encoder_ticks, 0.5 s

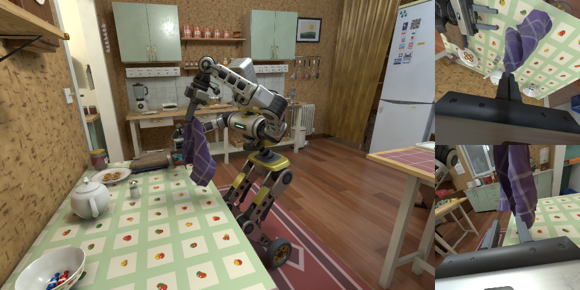R joints 70 27 -67 95 -50 35 -55, 454 103 943, -2 99 -11, 100 2 -1, 33. L joints 132 39 -94 71 114 -96 -146, 506 210 1122, 35 -23 -91, 10 97 -21, 2. Torso joints 237. Base. Camera 796 984 1268, -45 -84 -31, -87 48 -4
2841,2359,1282,3129,1474,2450,1428,33,3552,2490,980,2857,3341,950,391,2,237,0,0,2048

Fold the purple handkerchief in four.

2839,2344,1290,3109,1483,2468,1414,33,3548,2490,983,2852,3343,948,375,0,237,0,0,2048
